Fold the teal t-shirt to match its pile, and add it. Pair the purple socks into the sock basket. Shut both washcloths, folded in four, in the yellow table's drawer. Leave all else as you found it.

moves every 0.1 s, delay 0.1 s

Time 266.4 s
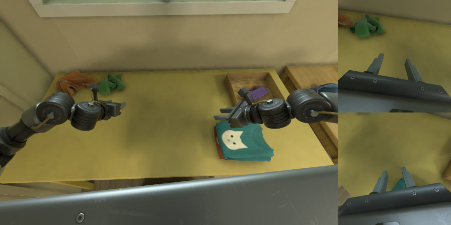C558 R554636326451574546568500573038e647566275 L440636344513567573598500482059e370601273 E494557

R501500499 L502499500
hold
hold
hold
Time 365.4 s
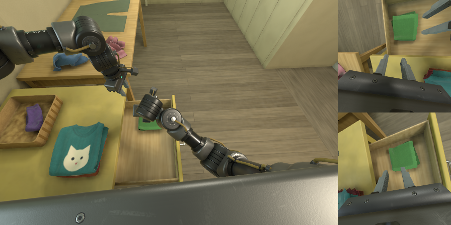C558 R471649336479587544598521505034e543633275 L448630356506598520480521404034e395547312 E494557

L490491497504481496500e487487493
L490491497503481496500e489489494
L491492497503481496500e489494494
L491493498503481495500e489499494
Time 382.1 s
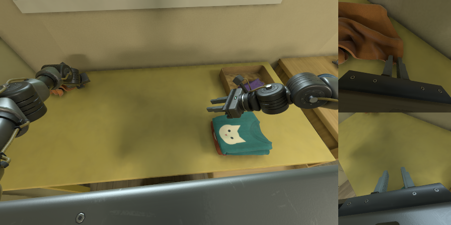C558 R542624329436567537550500587034e644563282 L368661401469576556587500549012e393582304 E494557

hold
L499501499
hold
L500501500499500500497
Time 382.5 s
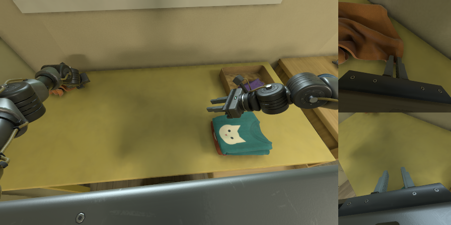C558 R542624329436567537550500587034e644563282 L368661401469576557587500549009e392582304 E494557

L500501500
L500501500
hold
hold
L499501500500500500490
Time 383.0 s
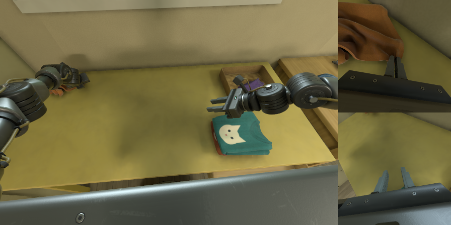C558 R542624329436567537550500587034e644563282 L368661401469577556587500549005e393582304 E494557

hold
hold
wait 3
Le499504497
hold
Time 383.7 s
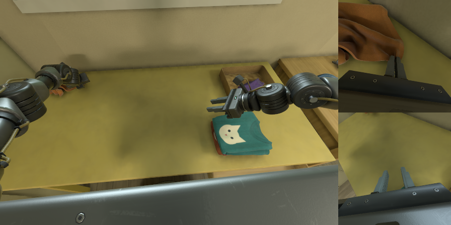C558 R542624329436567537550500587034e644563282 L368661401469576556587500549004e393582304 E494557

Le497510494
Le497513492
Le497514492
Le499512493
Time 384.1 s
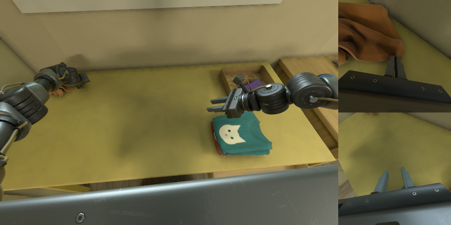C558 R542624329436567537550500587034e644563282 L368661401469577556587500549004e392586302 E494557

Le500512493
Le501514492
Le502514493
Le503515493
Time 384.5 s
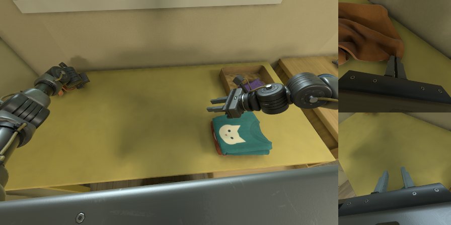C558 R542624329436567537550500587034e644563282 L368661401469577556587500549004e391591299 E494557

Le504514494
Le506515494
Le508514494
Le509514495
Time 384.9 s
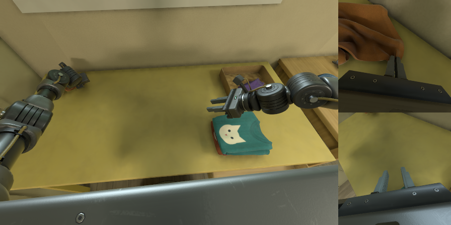C558 R542624329436567537550500587034e644563282 L368661401469577556587500548004e393596297 E494557

Le511513496
Le512513497
Le513511498
L501501500e514511498
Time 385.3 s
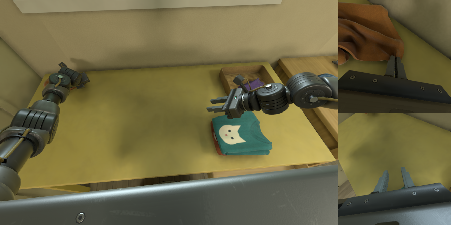C558 R542624329436567537550500587034e644563282 L368661401469577556587500548004e396602295 E494557

L504497499500501500500e509510496
L508492498500503500500
L517487497500504500500
L525486495500505500500
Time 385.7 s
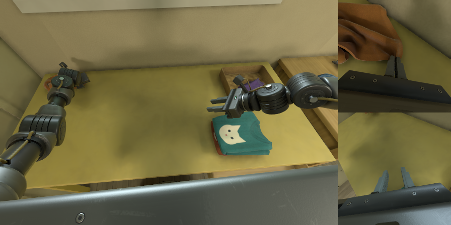C558 R542624329436567537550500587034e644563282 L369660400470577557588500547004e400606293 E494557

L531488494500505500500
L532491493500504500500
L533494492500505500500
L532495491500506500500
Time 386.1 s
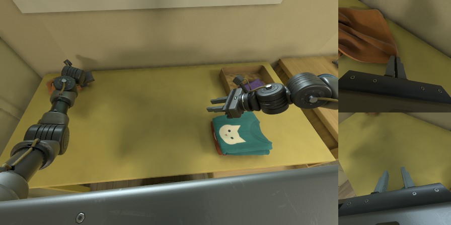C558 R542624329436567537550500587034e644563282 L380655398473577558591500541004e401612288 E494557

L531496489500507500500
L532497488499507499500
L531498486499507500500
L531497486499506500500
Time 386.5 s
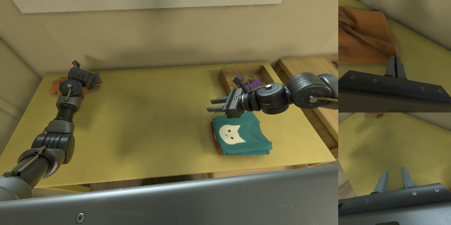C558 R542624329436567537550500587034e644563282 L394654393479577560594500533004e404619283 E494557

L531498485499505500500
L530499485499505499500
L530499484500505499500
L529499484500505500500
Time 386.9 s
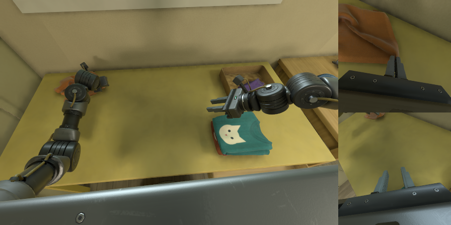C558 R542624329436567537550500587034e644563282 L406653387483578561597500526004e408624278 E494557

L530499484500505500500
L529499484499505500500
L529499484499505500500
L529499483499504500500
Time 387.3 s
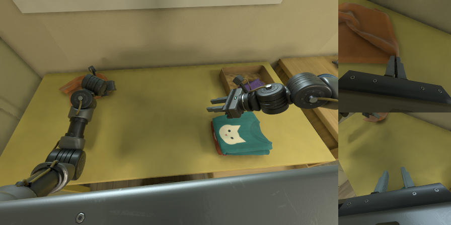C558 R542624329436567537550500587034e644563282 L418652380488578562598500519004e411629273 E494557

L530500483499504499500
L529500483499505499500
L529500482500505500500
L529500482500505500500
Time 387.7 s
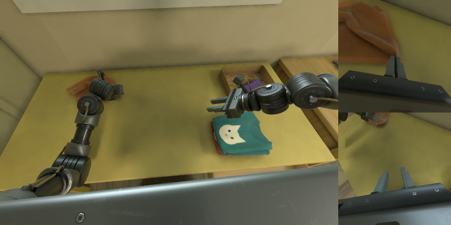C558 R542624329436567537550500587034e644563282 L429652373492579561599500514004e415632268 E494557

L529501482499505500500
L529500482498505500500
L529501482497504500500
L528500481497504500500
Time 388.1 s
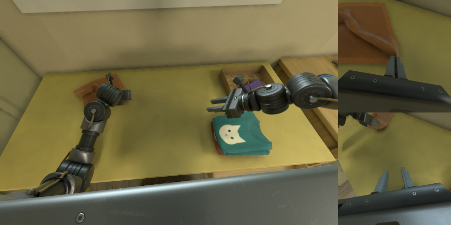C558 R542624329436567537550500587034e644563282 L441652365496579561600500507004e418635264 E494557

L527501481498504500500
L528501480498505500500
L527501480498504500500
L528501480498504500500
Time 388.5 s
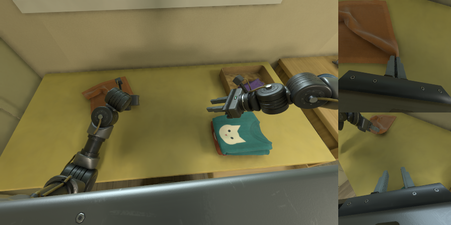C558 R542624329436567537550500587034e644563282 L452652357499581559600501501004e421636261 E494557

L527502480498504500500
L527502479497505500500
L527502479497504499500
L527501479498504500500
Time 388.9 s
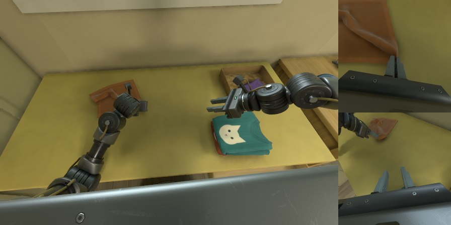C558 R542624329436567537550500587034e644563282 L463653349502583556600501496004e423638259 E494557

L527501479498504500500
L526502479498504500500
L527502478498504499500
L527503477498504500500
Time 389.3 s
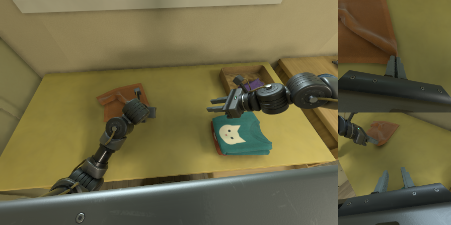C558 R542624329436567537550500587034e644563282 L474653340504584553600501491004e425638257 E494557

L526502478497504500500
L525502479498504500500
L521502482498504500500
L516502486499503500500
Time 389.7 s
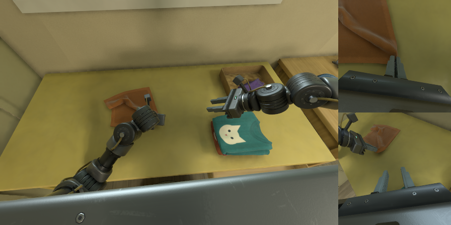C558 R542624329436567537550500587034e644563282 L484654331507586551599500486004e428639256 E494557

L509501492
hold
L500500500499501500500
hold
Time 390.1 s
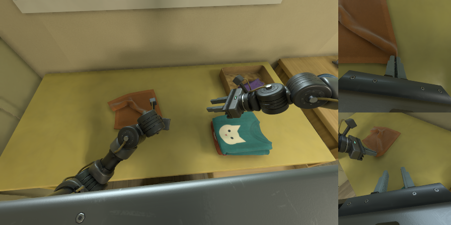C558 R542624329436567537550500587034e644563282 L488655328508586550599500483004e429639256 E494557

hold
hold
R498500504502497498500
R497500508504494496500
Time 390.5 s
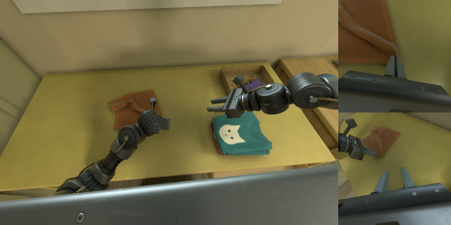C558 R542624329436567537550500587034e644563282 L488655328508587549598500482004e430639256 E494557

R495500514507491494500
R493501517509489492500
R492501518511487491500
R492500519511486491500
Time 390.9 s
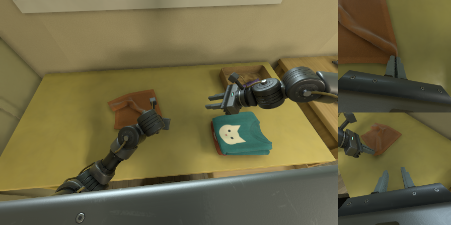C558 R540624334437569535539489591034e641563287 L488655328508587549598500483004e430639256 E494557

R491500519511486491500
R491501518510487491500
R490501518510487491500
R490502517510487491500
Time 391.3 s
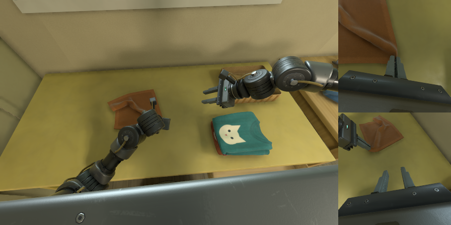C558 R537624342439572534518471594034e636563294 L488655328508587549598500483004e430639256 E494557

R489502517511487491500
R489502517511487491500
R489501516511487491500
R489502515510487491500
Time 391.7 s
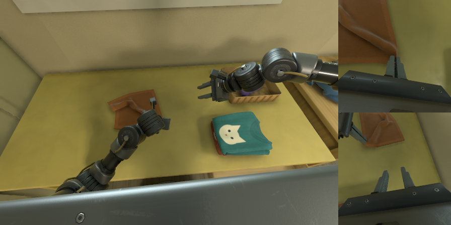C558 R533625349442574533497457590034e629562301 L488655328508587549598500483004e430639256 E494557

R488502515510487491500e482493517
R488502515510487491500
R488502514511486490500
R488502513511486490500
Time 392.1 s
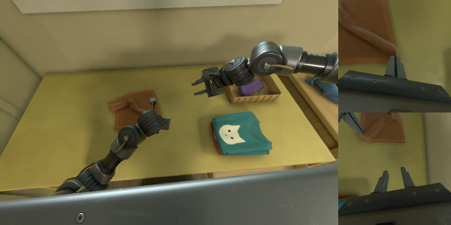C558 R528626355446577534474447581034e622560308 L488655328509587549598500483004e430639256 E494557

R487502513510487491500
R486502514510487491500
R484503514509487490500
R482504514508487489500
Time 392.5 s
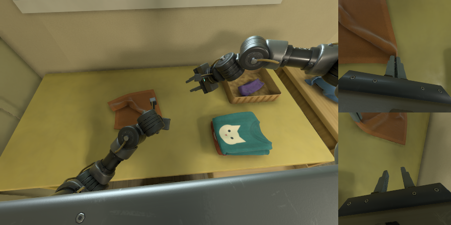C558 R523627361450579535452441565034e615559314 L488655328508587549598500483004e430639256 E494557

R480505514508486489500
R479507514508486489500
R478508514507487488500
R477508514507487488500
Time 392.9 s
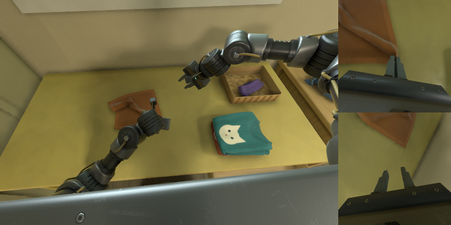C558 R516629367455583534432444547034e603557321 L488655328508587549598500483004e430639256 E494557

R476508513508487489500
R475510513508486489500
R475510513508486489500
R476510512508487489500e460494508
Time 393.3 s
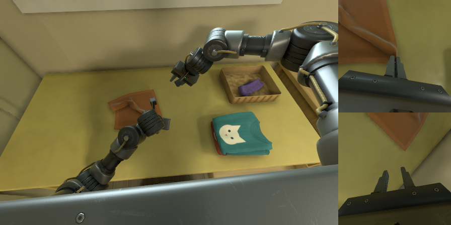C558 R506633372462586535417452528034e588556327 L488655328508587549598500483004e430639256 E494557

R477510511508487489500 Le499501500
R478509510508487488500
R480511508507487488500
R480508508507486489500
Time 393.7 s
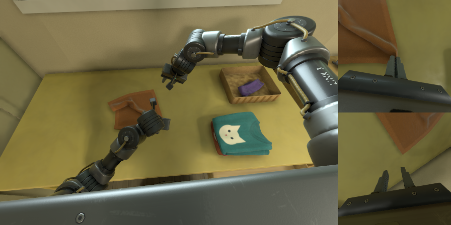C558 R497637377470588537407465506034e572555330 L488655328509587549598500482004e430639256 E494557

R482510506507486489500
R483510505508486489500
R476516505507486490500
R469523505505485491500
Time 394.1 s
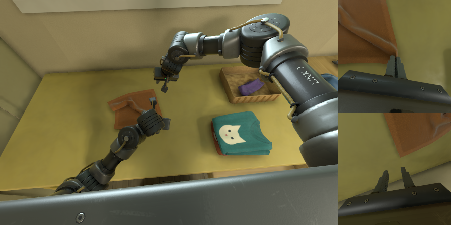C558 R489641380476588541403481485034e558554330 L488655328508587549598500483004e430639256 E494557

R467527503504484491500
R471526503505484491500
R481522502504487493500
R490516501503490495500
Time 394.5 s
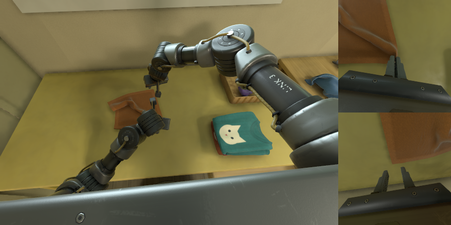C558 R477651382479588541407495463034e540561327 L489655328509587549598500483004e430639256 E494557

R496508500
hold
R500500500
hold
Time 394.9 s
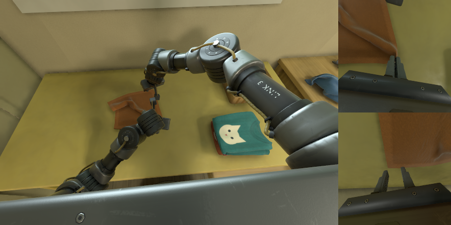C558 R474655382479588542411500455034e535564325 L488655328509587549598500482004e430639256 E494557

hold
R499505502
R497510503
R496513503
R497512503
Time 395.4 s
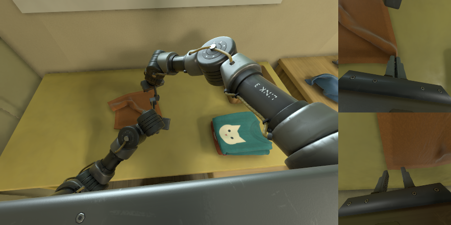C558 R473658383479588542411500455034e534566325 L488655328508587549598500483004e429639256 E494557

R499510502
R500508500
hold
hold
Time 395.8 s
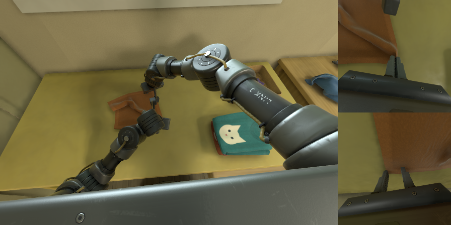C558 R473662384479588542411500455034e531569323 L488655328509587549598500482004e430639256 E494557

R500501500
hold
hold
R500501500500500500495
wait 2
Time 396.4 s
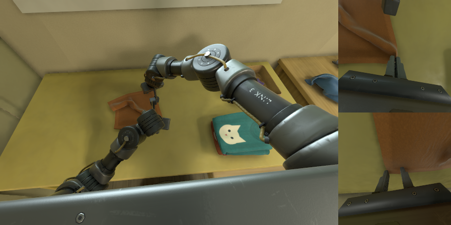C558 R473662384479588542411500455030e531570323 L488655328509587549598500482004e429639256 E494557

hold
R500501500500500500495
R499501499
hold
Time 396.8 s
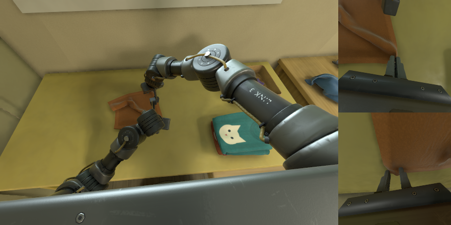C558 R473662384479588542411500455025e531570323 L488655328509587549598500482004e429639256 E494557

hold
R500501500500500500496
hold
R500501500500500500496
hold
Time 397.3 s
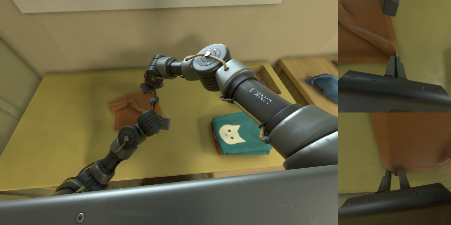C558 R473662384479588542411500455021e531570323 L488655328509587549598500482004e430639256 E494557

R499501499500500500495
hold
hold
R499502499499500500497
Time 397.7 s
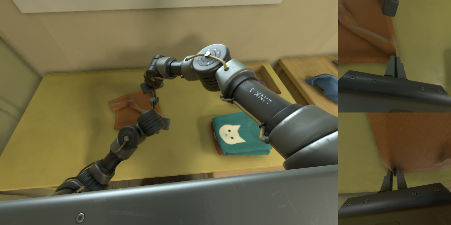C558 R472662384479588542411500455012e531570323 L488655328509587549598500482004e430639256 E494557

R499502499499500500497
hold
hold
R499501499500499500497
hold
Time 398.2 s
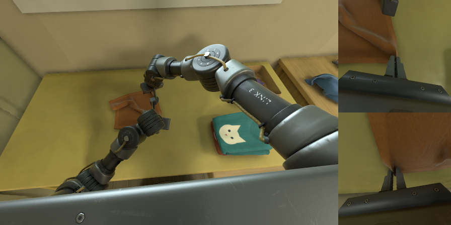C558 R472662384479588542411500455010e531570323 L488655328509587549598500482004e429639256 E494557

hold
R499502500
hold
hold
L500500500
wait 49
R499500499 L500499500
R499496499e499498499 L500494500e500494499
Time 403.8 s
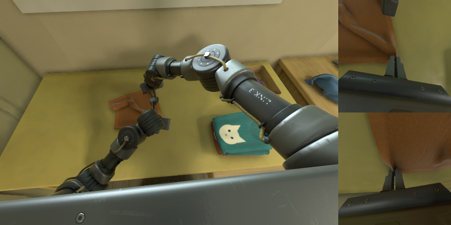C558 R472662384478588542411500454006e531570323 L488655328509587549598500482004e429639256 E494557

R499489500e499491498 L500487500e500486499
R500480500e499482499 L500480500e500479499
R500474499e500476500 L500475499e502477499
R500469499e502472502 L500470499e504477499
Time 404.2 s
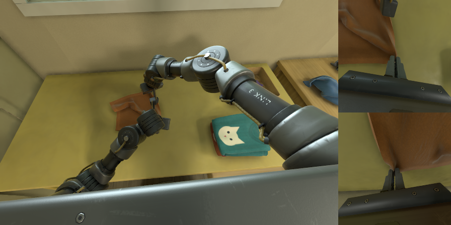C558 R472662383478588542411500454005e531571322 L488655327509587549598500483004e430639255 E494557

R501472500e501474501 L500472500e503477500
R501474500e500475500 L500475500e501477500
R500478500e499477499 L500477500e499477500
R500478500e499478499 L500478500e500478500
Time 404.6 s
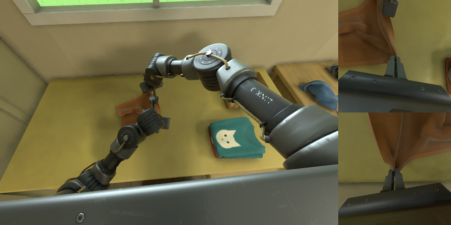C558 R472661383478588542411500454005e532569323 L488653328509587549598500483004e431639255 E494557

R500478500e499479499 L500478500e500478500
R500478500e499478499 L500479500e499478500
R500478500e499478500 L500478500e500478500
R500478500e499478500 L500478500e500478500
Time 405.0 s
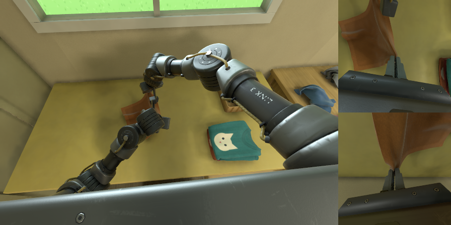C558 R472661383478588542411500454005e531569323 L488653328509587549598500483004e431639256 E494557

R500477500e500479500 L500478500e500478499
R500478500e499479499 L500478499e500478499
R500481499e498481499 L500481499e498478499
R500487499e497485498 L501486500e496480500
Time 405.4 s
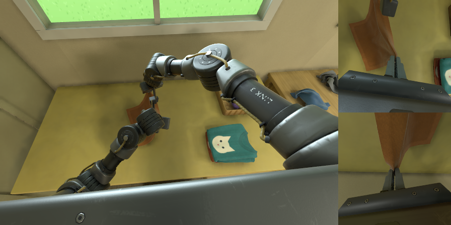C558 R472661383478588542411500454005e531569323 L488653328509587549598500482004e431639255 E494557

R500493500e498493498 Le497488500
L500498500
hold
hold
